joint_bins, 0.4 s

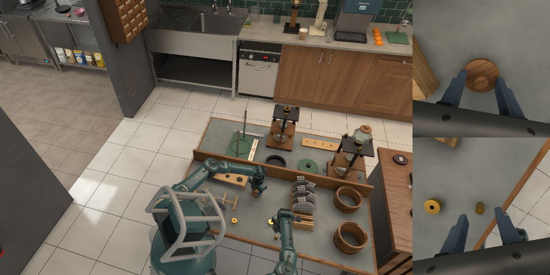R joints 78 3 -96 56 83 -77 56, 538 4 70, 1 0 -100, -1 -100 0, 42. L joints 76 32 -101 52 -89 68 -144, 585 300 29, 1 0 -100, 26 -96 0, 45. Torso joints 399. Base. Camera -9 -410 1480, 25 64 -73, 91 -42 -5

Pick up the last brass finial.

128 128 128 128 128 128 128 98 128 128 128 128 128 128 128 20 128 128 128 128
